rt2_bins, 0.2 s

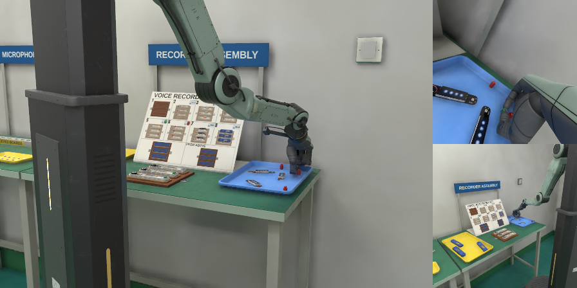R 711 80 6, 5 2 -100, 90 43 5, 0, tips 22 42 129, 24 68 131, 8 52 81, -13 49 73. Base. Camera -462 -854 399, 64 75 -19, 76 -65 1

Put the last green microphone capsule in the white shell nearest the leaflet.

0 128 128 133 128 128 128 255 128 128 128 128 128 128 128 128 128 128 128 127 128 128 128
